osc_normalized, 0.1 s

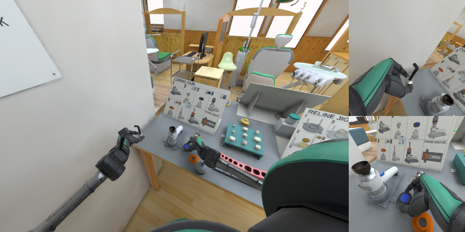R 435 -240 37, 47 45 -76, 69 -73 0, 23, tips 15 20 124, 15 70 125, 7 45 63, -10 42 56, -22 42 51. L 479 1 179, 44 -70 -57, -85 -53 -1, 9, tips 15 -30 124, 15 -65 125, 7 -45 65, -10 -42 58, -22 -41 53. Base. Head -20 40. Camera 86 -29 612, 71 -26 -65, -34 -94 0

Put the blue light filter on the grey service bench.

[-0.006, -0.007, -0.034, 0.002, 0.000, -0.005, 0.85, 0.000, 0.000, 0.000, 0.000, 0.000, 0.000, 0.000, 0.000, 0.000, 0.000, 0.000, 0.000, 0.000, 0.000, 0.000, 0.000, 0.000, 0.000, 0.000, 0.000, 0.000, 1.00, 0.000, 0.000, 0.000, 0.000, 0.000, 0.000, 0.000, 0.000, 0.000, 0.000, 0.000, 0.000, 0.000, 0.000, 0.000, 0.000, 0.000, 0.000, 0.000, 0.000]
